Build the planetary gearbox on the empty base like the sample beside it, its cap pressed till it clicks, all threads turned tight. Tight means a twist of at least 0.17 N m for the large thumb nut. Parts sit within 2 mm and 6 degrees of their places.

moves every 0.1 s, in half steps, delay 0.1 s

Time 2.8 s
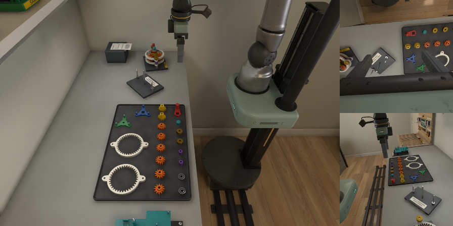C545 R510606437500600500500500400110e595523457

hold
B500505500
B500518500
B500532500
B500538499
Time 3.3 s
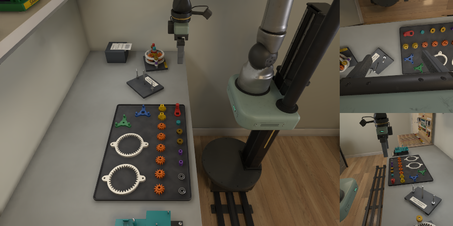C545 R510606430500600500500500400110e595523450

B500531499
B500516500
hold
hold
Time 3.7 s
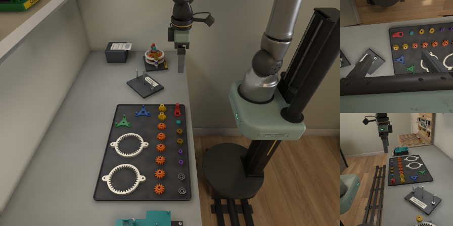C545 R510606421500600500499500400110e595523441

hold
hold
hold
R501508486500500500496
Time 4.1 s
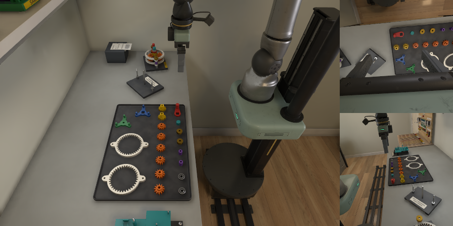C545 R510606421500600500499500400110e595523442

R501520466500500500487
R500534442
R501544424500500500490
R501550414
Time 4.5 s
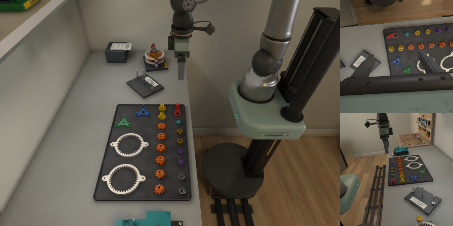C545 R510613409500600500499500400087e590523439

R501552412500500500491
R499552410
R499550410498500500490
R501550412
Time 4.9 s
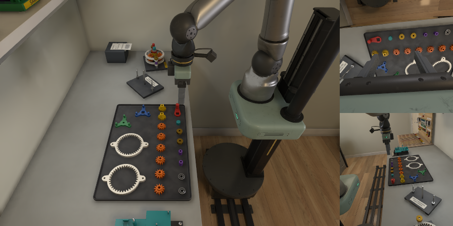C545 R510624389501600500499500400068e579526431

R501552412500500502490
R501552412
R501552412498500500490
R501550412
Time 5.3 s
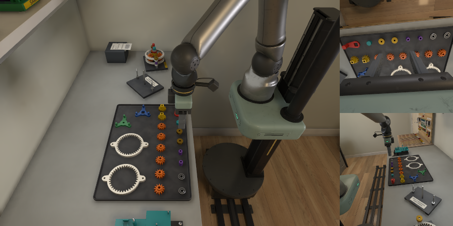C545 R510636369500600500499500400048e568531421

R501550410500500500491
R501552410
R501554414500500500491
R501560424
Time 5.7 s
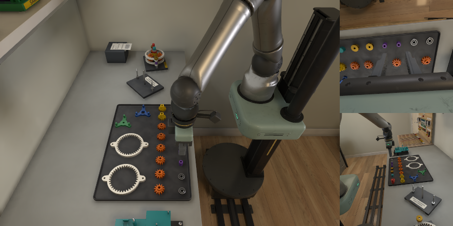C545 R510648349501600501499501400030e559540407

R500564436
R499556460
R501540482
R500520496
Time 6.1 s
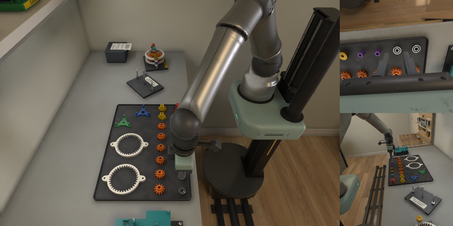C545 R510660340500600501499501400030e554548398

R500506500
hold
R500500500
R500502500498500500497
R500512500
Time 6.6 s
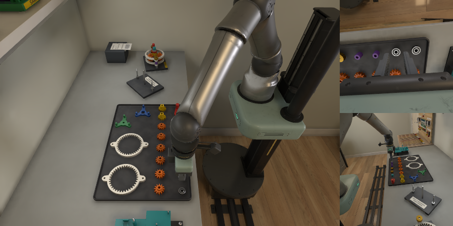C545 R510661340500600500499500400030e554548398

R500524500
R500530500
R500526502
R500514502
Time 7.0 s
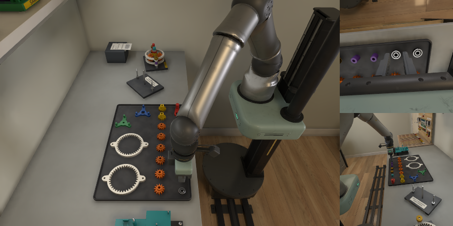C545 R510666340500600500499500400027e552550396

R500504500
hold
R500500500500500500483
hold
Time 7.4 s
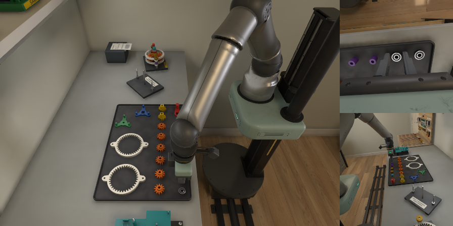C545 R510667340500600500499500400025e552550396

hold
hold
R500490498
R500472498
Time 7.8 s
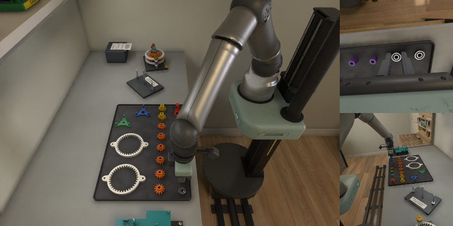C545 R510666340500600500499500400021e552550396

R496454512
R489444534
R482450559
R473468583
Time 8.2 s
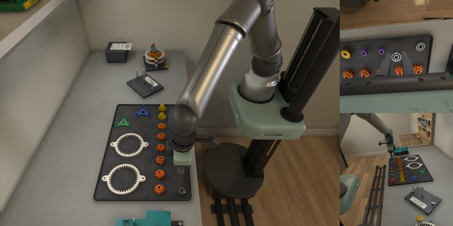C545 R508655347500600500499500400021e555544403

R467482597502500500500
R466484601
R466482601
R466484601
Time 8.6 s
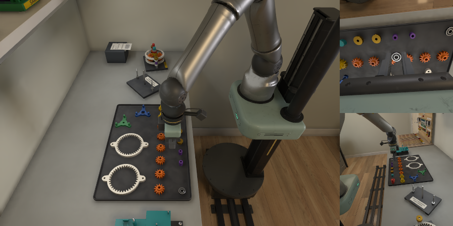C545 R501651369500600500499500400021e556538415

R466484601
R468482601
R468484603500500500500
R466484603
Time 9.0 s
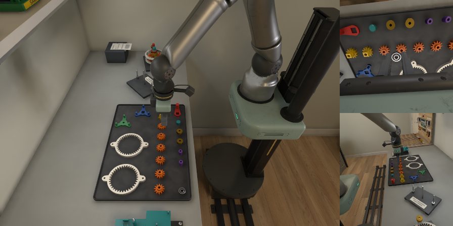C545 R494648392500600500499500400021e557534426

R466484601
R466484599
R466484599
R466482601
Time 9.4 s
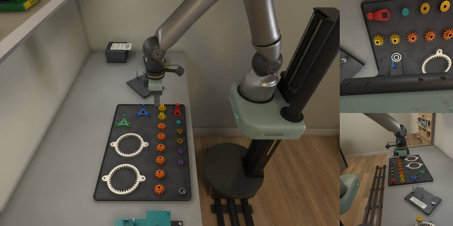C545 R486644415500600500499500400021e557533434

R466482601
R466484601
R466486603
R466488603
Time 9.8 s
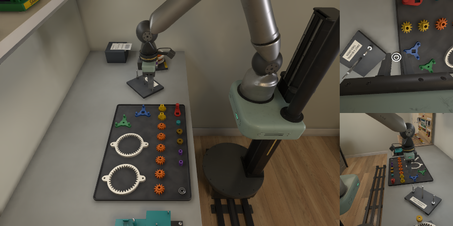C545 R479640438500600500499500400021e555534442

R466490601
R466492601
R471496591
R475502573
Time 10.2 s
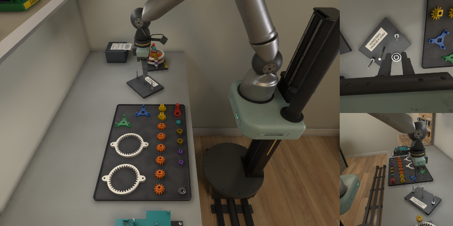C545 R472638460500600500499500400021e551537449

R484512547
R493524522
R498522504
R500510500
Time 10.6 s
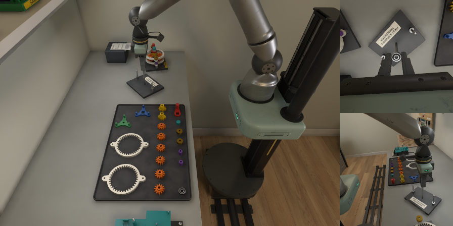C545 R470642466500600500499500400021e547539452

hold
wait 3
R498502498
hold
R498504500
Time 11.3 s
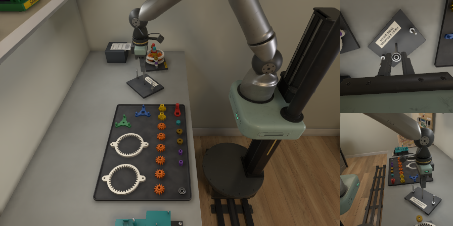C545 R469643466500600500499500400021e547539452

hold
R500504500
R500506500
R500508500
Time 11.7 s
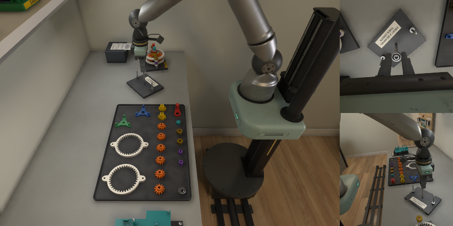C545 R469644466500600500499500400021e546540452

hold
hold
hold
R500514500
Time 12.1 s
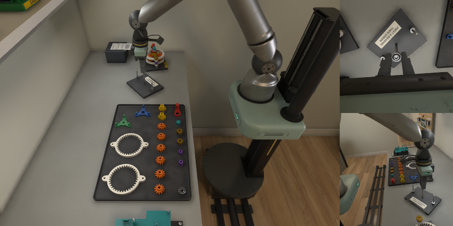C545 R469644466500600500499500400021e546540452

R500528500
R500538500
R500544500
R500548500
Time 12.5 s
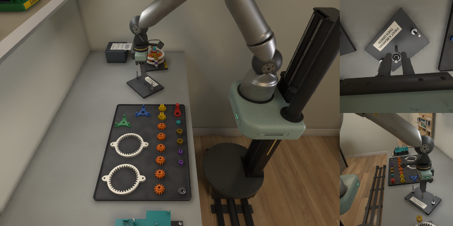C545 R469652466500600500499500400021e543543453

R500546500
R500540500
R500536500
R502528500
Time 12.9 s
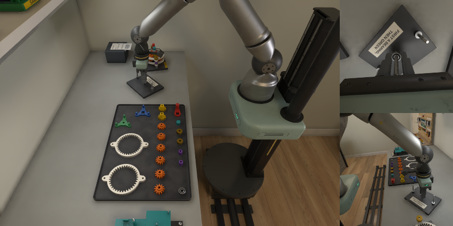C545 R469662466500600500499500400021e538546454

R500520500
R500510500
R500504500500500500510
R500500500500500500507
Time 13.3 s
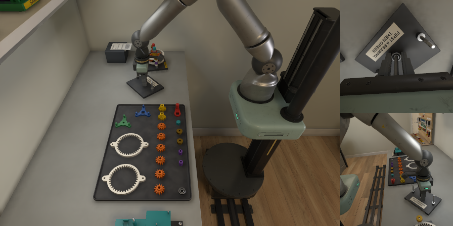C545 R469665466500600500499500400031e537547454

R500500500
hold
R500498500
R500484500
R500464500
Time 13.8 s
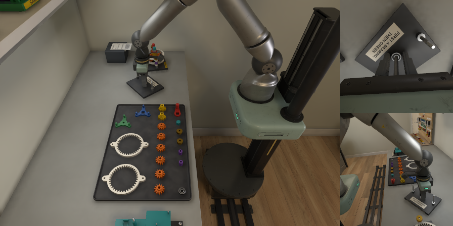C545 R469664466500600500499500400028e538547454

R500436500
R500414498500500500496
R500412496500502500500
R496422490500508500500
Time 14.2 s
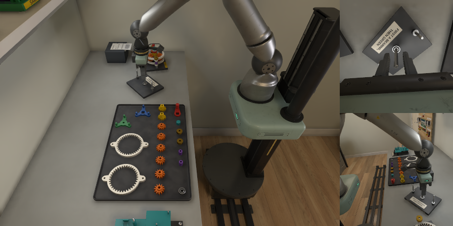C545 R469649466500600500499500400024e545540452

R489452468500526500500
R484480441500544500500
R479498421500558498500
R475504415500566500500
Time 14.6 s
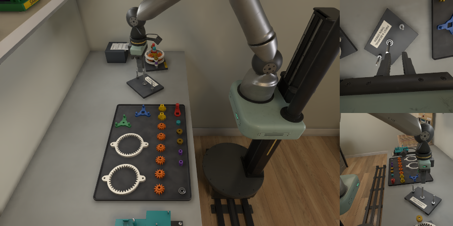C545 R467640457500600500474500403024e546540445

R473512411500568500500
R475520411500568500500
R475528413500568500500
R475534413500570500500
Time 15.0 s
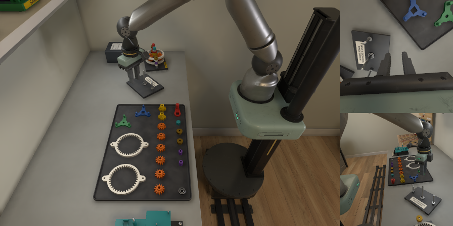C545 R461643437500600500429500429024e541544434

R475538411500570502500
R475540411500568502500
R477544417498564500500
R479546425498558500500
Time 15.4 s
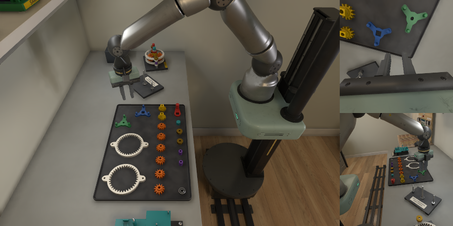C545 R455651417500600500403500475024e534553421

R486542449500540502500
R495534476500520502500
R498520494
hold
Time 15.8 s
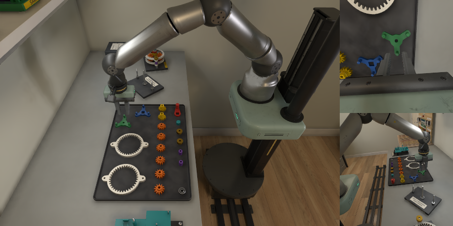C545 R453660408500600500400500501024e532558415

hold
hold
R498514502500500500497
R498528500
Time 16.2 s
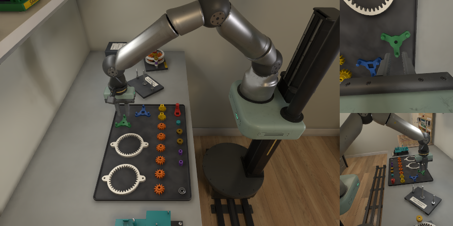C545 R452661408500600500400500500023e531558415

R498532500
R500528500
R500518500
hold
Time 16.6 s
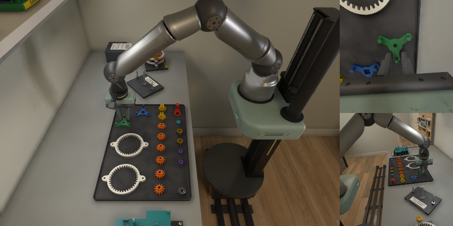C545 R452667408500600500400500500021e529561415

hold
R500498500500500500479
hold
hold
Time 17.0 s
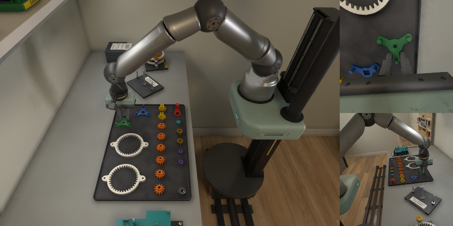C545 R452667408500600500400500500013e529561415

hold
R500498500
R500484500
R502464502
R503444516500494500500
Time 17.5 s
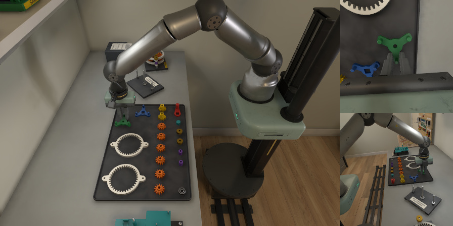C545 R452663408500600500400500500013e530559415

R507432536500488500500
R512438562500482500500
R517452583500474498500
R519460591500472498500
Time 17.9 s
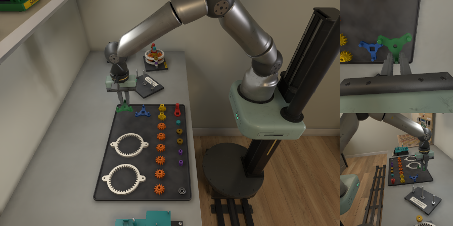C545 R455650421500600500401500486013e536550423

R519460593500472500500
R519462593500470500500
R519468595500470500500
R519474597502470500500
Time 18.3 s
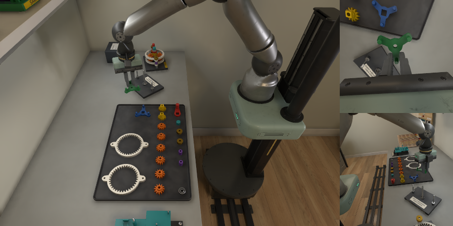C545 R459642442500600499407499464013e541544434

R519480597502470500500
R518488599500470500500
R519494597500470498500
R515500579500476498500
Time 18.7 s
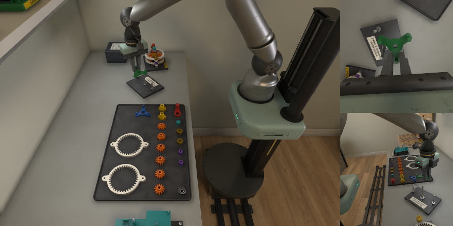C545 R464639464500600500418500443013e543541445

R510506554500482500500
R507518528
R502524510
R500518500502500500500
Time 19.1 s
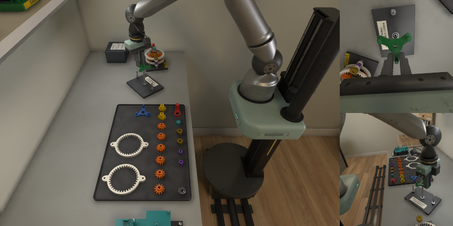C545 R465642471500600500423500437013e542542448

hold
hold
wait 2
R498500500
R498502500
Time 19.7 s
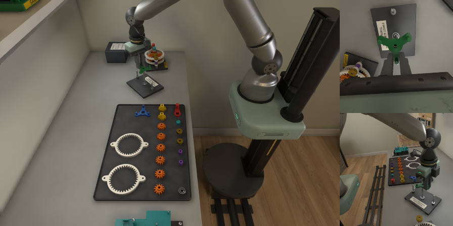C545 R465643471500600500423500437013e542542448

R500506500
R500506500
R500506500
R500506500
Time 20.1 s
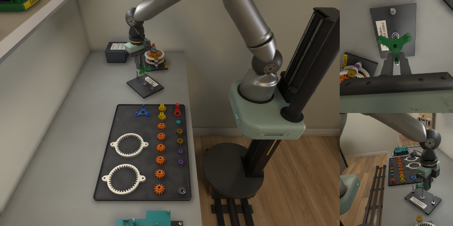C545 R465644471500600500423500437013e542543448

R500504500
hold
hold
R500516500
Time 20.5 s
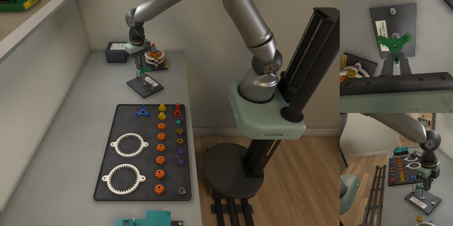C545 R465645471500600500423500437013e541543448

R500534500
R500548500
R500550500
R500550500
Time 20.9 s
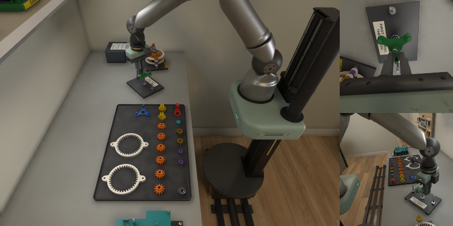C545 R465654471500600500423500437013e538546449

R500546500
R500536500
R500526500500498500510
R500514500500498500508
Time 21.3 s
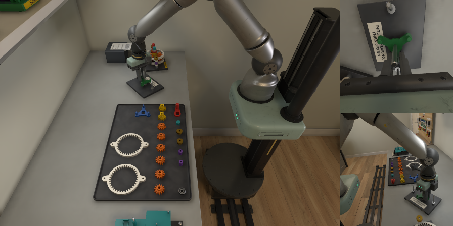C545 R465662471500600500423500436022e534549449

hold
hold
R500496500
R500480500
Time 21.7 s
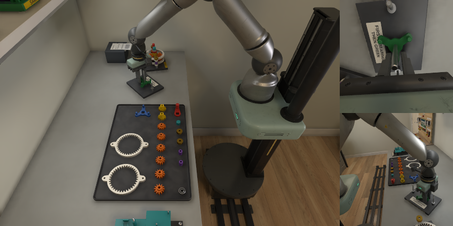C545 R465663471500600500423500436021e534550449

R500460500
R500430500
R500408498500500500509
R500414490500498500500
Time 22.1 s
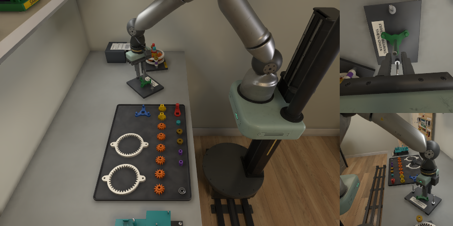C545 R465648471500600500423500436030e540544448

R499436476500494500537
R498466444498486500500
R497490414500478500538
R498504398500474498500
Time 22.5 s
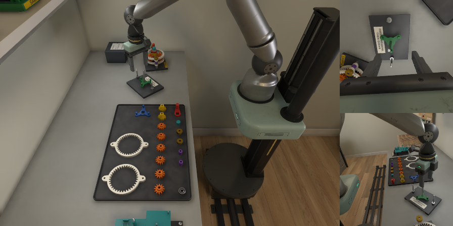C545 R465639459499600500430500428096e545540444

R498508394500472500514
R498514394500472500500
R498516392500474500500
R496520394500474500500
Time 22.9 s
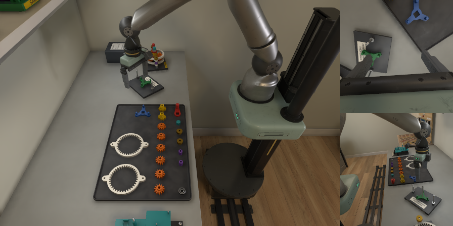C545 R464642435500600500447500415110e544541436

R498522394500472500500
R498526394498472500500
R498526396498474500500
R498524396500474500500
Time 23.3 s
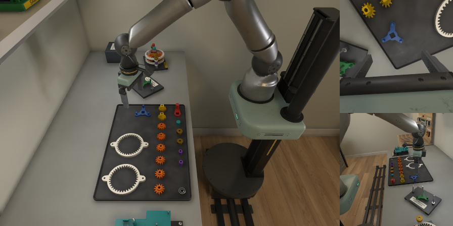C545 R463647412500600500466500406110e541545428

R498522394500474500500
R498524394500472500500
R498526398500472500500
R498528398500474500500
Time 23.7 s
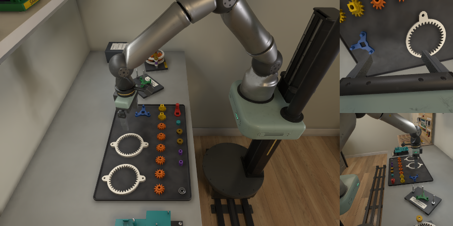C545 R463653388500600500487500401110e536551418

R497528406498478502500
R498532436498484502500
R499532468500492500500
R498522490500496500500
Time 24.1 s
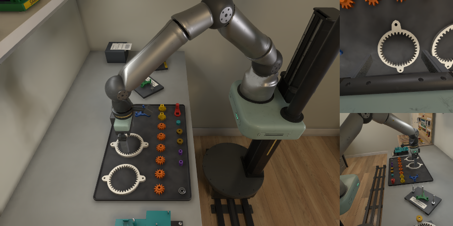C545 R462660373500600500499500400110e533559411

hold
hold
R500498500
R500502500
R500510500
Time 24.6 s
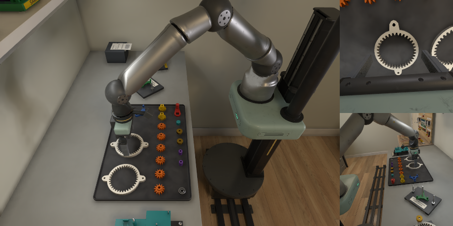C545 R462661373500600500500500400110e532559411

R500520500
R498522500
R498520500
R500518500
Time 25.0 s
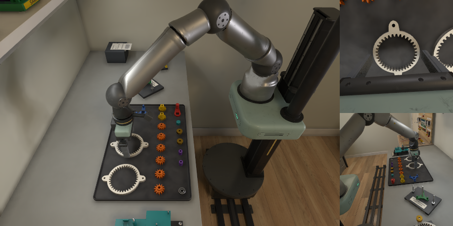C545 R462665373500600500500500400110e531561410

R500514500
hold
hold
R500500500500500500485
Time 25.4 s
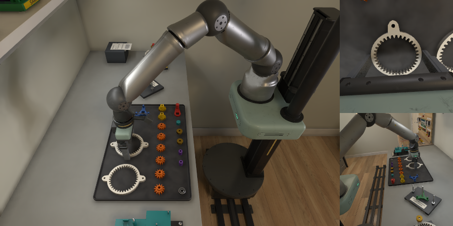C545 R462667373500600500500500400110e530562410

hold
hold
hold
R500496500
R500480500
